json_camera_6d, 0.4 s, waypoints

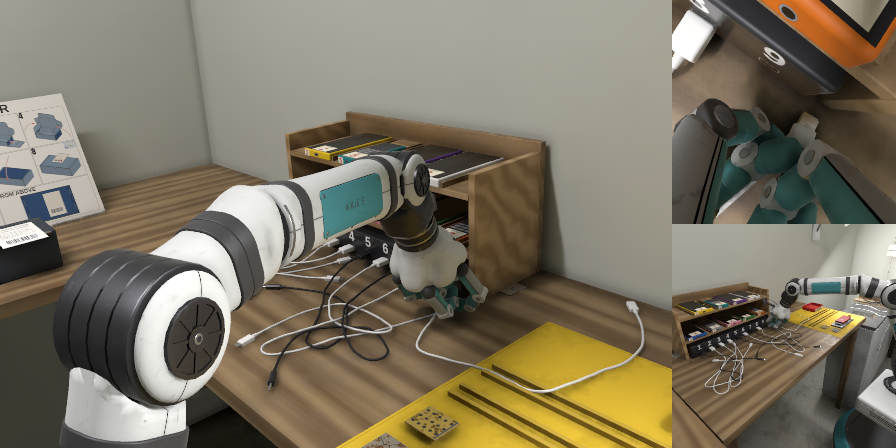R 162 119 962, 36 69 63, 41 48 -77, 14, tips 0 -11 133, -20 7 91, 10 17 132, 15 1 116, 11 -11 116. Base. Camera 459, -7 -94 -34
{"arm": {"position": [0.162, 0.119, 0.962], "rotation": [0.834, -0.541, 0.109, 0.414, 0.483, -0.771], "gripper": 0.014, "thumb": [0.000, -0.011, 0.133], "index": [-0.020, 0.007, 0.091], "middle": [0.010, 0.017, 0.132], "ring": [0.015, 0.001, 0.116], "little": [0.011, -0.011, 0.116]}, "base": [0.000, 0.000, 0.000]}

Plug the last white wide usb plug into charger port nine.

{"arm": {"position": [0.162, 0.119, 0.962], "rotation": [0.832, -0.544, 0.114, 0.419, 0.479, -0.771], "gripper": 0.015, "thumb": [0.000, -0.012, 0.133], "index": [-0.020, 0.007, 0.093], "middle": [0.012, 0.018, 0.133], "ring": [0.015, -0.001, 0.115], "little": [0.012, -0.009, 0.114]}, "base": [0.000, 0.000, 0.000]}
